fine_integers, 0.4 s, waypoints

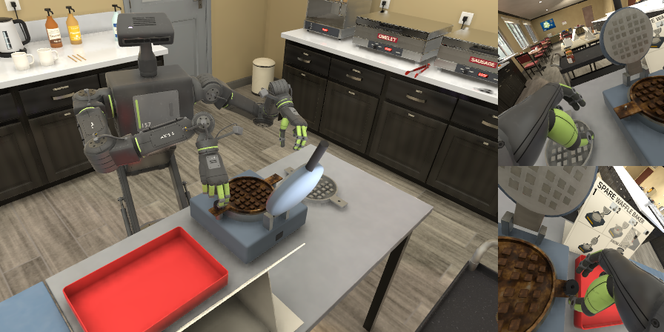R 532 61 178, 0 0 -100, 99 -11 0, 44, tips 15 17 124, 24 76 125, 7 76 125, -9 40 66, -21 39 60. L 398 393 206, 34 -28 -90, -92 -31 -24, 47, tips 15 -16 124, 24 -78 125, 6 -78 125, -10 -40 66, -21 -39 60. Base. Camera 1320 -273 877, -73 40 -56, 45 89 4
53155,6089,17791,23378,20970,-7,4371,1523,1726,12414,2360,7555,12517,673,7640,12484,-946,3993,6629,-2127,3907,5964,39789,39343,20649,24235,-18309,7005,4731,1525,-1580,12419,2356,-7780,12514,606,-7842,12537,-1028,-3996,6605,-2116,-3919,5981,0,0,0

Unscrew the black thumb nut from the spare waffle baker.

53073,5960,15203,23353,20953,40,2755,1575,2615,12306,2360,7109,12468,610,7157,12435,-1046,3993,6579,-2122,3908,5908,39800,39313,20613,24232,-18308,7000,4719,1533,-1565,12419,2355,-7800,12516,680,-7794,12484,-1038,-4004,6667,-2147,-3922,6017,2,4,-2
